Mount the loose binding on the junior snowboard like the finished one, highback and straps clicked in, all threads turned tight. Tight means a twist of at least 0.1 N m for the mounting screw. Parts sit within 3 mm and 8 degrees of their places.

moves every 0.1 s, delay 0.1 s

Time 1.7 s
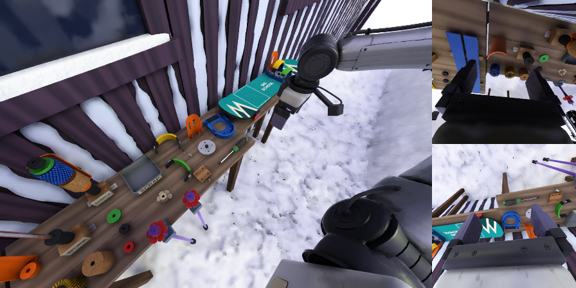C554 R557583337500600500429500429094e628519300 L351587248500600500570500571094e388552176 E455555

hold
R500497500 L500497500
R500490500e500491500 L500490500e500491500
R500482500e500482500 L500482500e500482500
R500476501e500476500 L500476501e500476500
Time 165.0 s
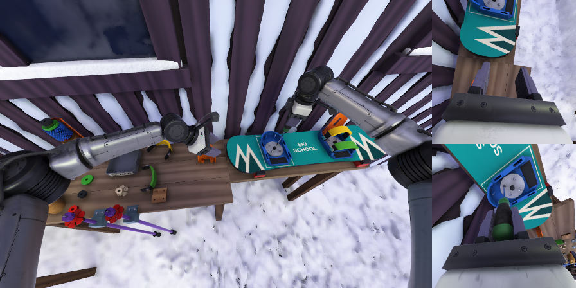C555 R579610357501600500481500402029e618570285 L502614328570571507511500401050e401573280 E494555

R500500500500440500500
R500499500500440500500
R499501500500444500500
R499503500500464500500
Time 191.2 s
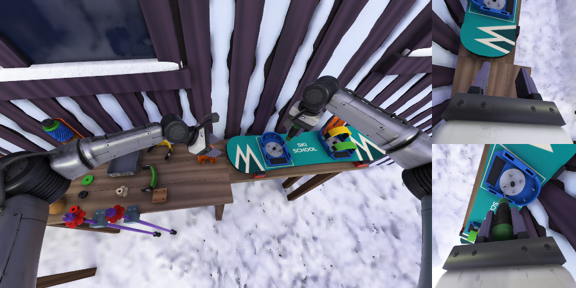C555 R580612346500600500436500577029e625573279 L502615328570571507511500401050e401574280 E494555

R499502500501561500500
R500502501501560500500
R499502501501560500500
R500502501501557500500e500501500
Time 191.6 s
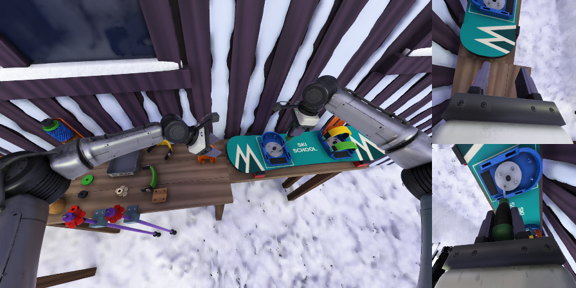C555 R580612346500600500515500599029e625573279 L502615328570571507511500401050e401573280 E494555

R500502500501538500500
hold
hold
hold
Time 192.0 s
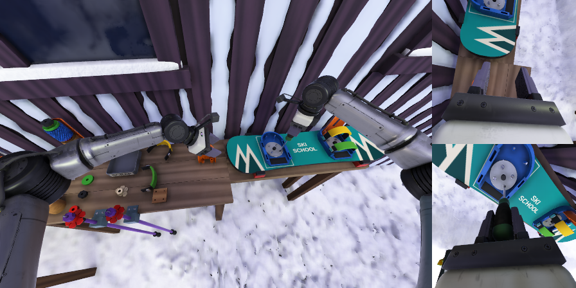C555 R579612346500600500556500583029e625573279 L502615328570571507511500401050e401573280 E494555

R500498500
R500495500500497500500
R500495500500477500500
R501498500500455500500
R501500500500442500500e502497498
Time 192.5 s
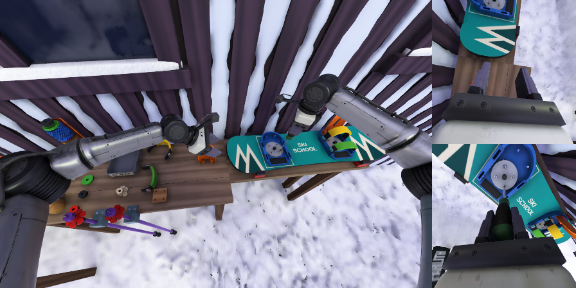C555 R579610346500600500537500593029e625573279 L502615328570571507511500401050e401573280 E494555

R501500500500440500500
R501499500500441500500
R501499500500440500500
R501500500499440500500e501497499
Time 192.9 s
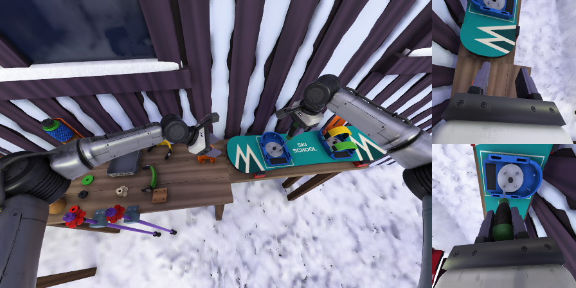C555 R580610346500600500455500589029e626573279 L502615328570571507511500401050e401574280 E494555

R500500501499440500500
R500499501500440500500
R500500501500440500500
R501501500500440500500e501498499
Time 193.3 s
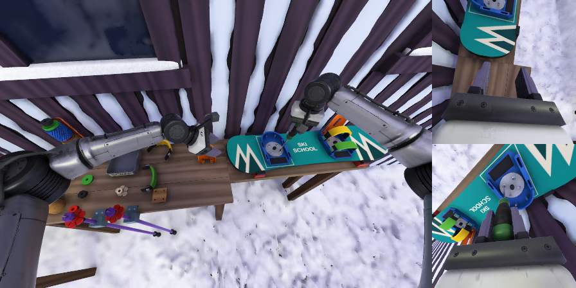C555 R580610346500600500403500524029e625572279 L502614328570571507511500401050e401573280 E494555

R500500501500440500500
R500499501501440500500
R500500501500440500500
R500500501500440500500e500498500
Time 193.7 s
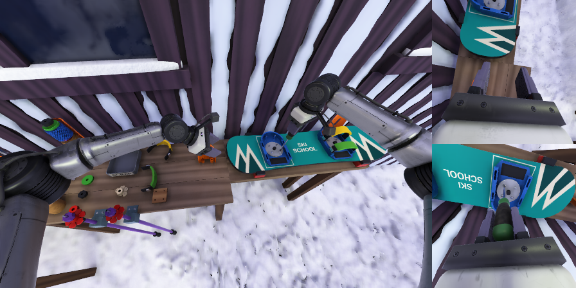C555 R580610347500600500418500442029e625572279 L502614328570571507511500401050e401573280 E494555

R499500501500440500500
R499499501500440500500
R499500500500440500500
R499500500500440500500e500498500
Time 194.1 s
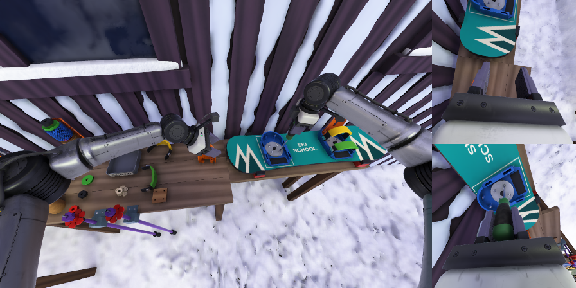C555 R580610347500600500490500400029e625571279 L502614328570571507511500401050e401573280 E494555

R500500500500440500500
R500499500501440500500
R499501500500444500500
R499504500500464500500
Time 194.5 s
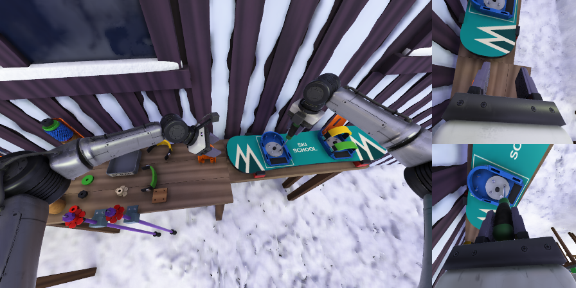C555 R580610347500600500568500427029e625571279 L502614328570571507511500401050e401573280 E494555

R500506500500490500500
R501504500500521500500e502498498
R500502500501545500500e501499499
R500502500501558500500
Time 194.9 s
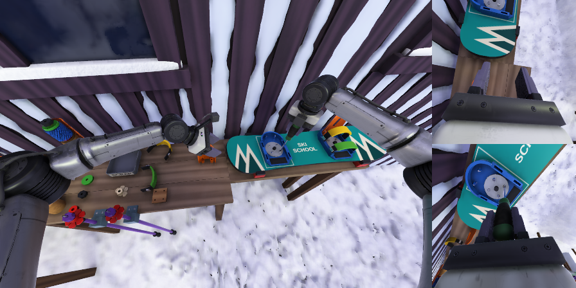C555 R580611347500600500569500428029e625571279 L502614328570571507511500401050e401573280 E494555

R500502500501561500500
R501502500500561500500e501500499
R501502500500561500500
R500502500501561500500
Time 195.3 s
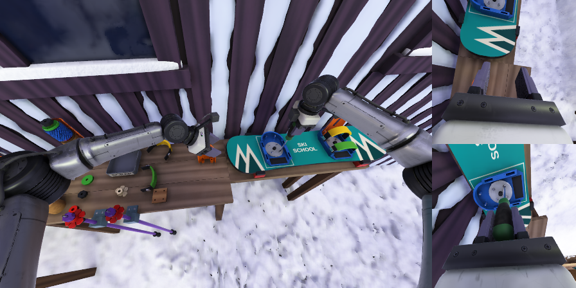C555 R580611347500600500492500400029e625572279 L502614328570571507511500401050e401573280 E494555

R500502499501562500500
R500502499501561500500e502500498
R500502500501561500500
R500502500500561500500
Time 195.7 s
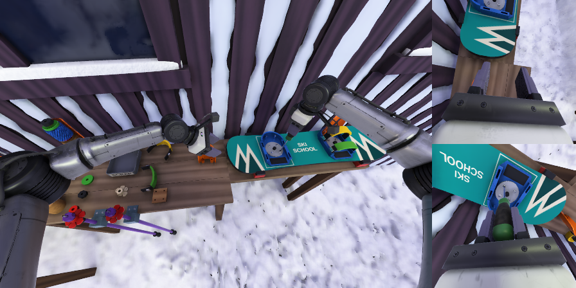C555 R580612346501600500426500433029e625572279 L502614328570571507511500401050e401573280 E494555

R500502500501561500500e501501499
R500502499501561500500
R500502499501561500500
R500502500501561500500e501501499
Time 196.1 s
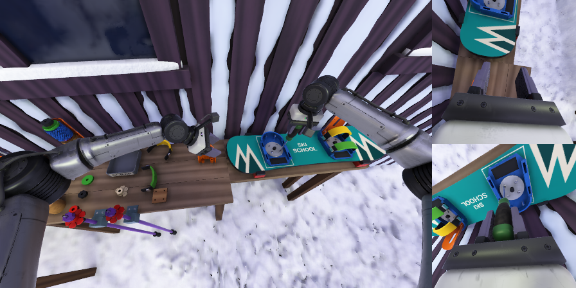C555 R580612346501600500401501512029e625572279 L502615328570571507511500401050e401573280 E494555

R500502500501561500500
R499502500501561500500
R499502500501561500500e501501499
R499502500501561500500
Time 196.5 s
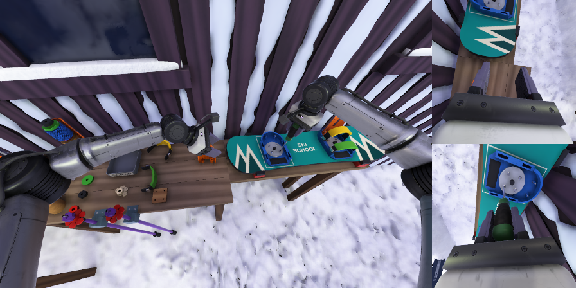C555 R580612346500600500453501588029e625573279 L502615328570571507511500401050e401573280 E494555

R500502500501561500500
R499502500501561500500
R499502500501557500500e500501500
R500502500501538500500
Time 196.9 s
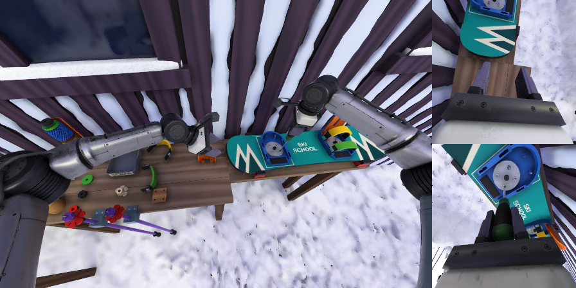C555 R580611346500600500526500597029e625573279 L502614328570571507511500401050e401573280 E494555

R500502500500516500500
hold
hold
R500498500
R500495500501497500500
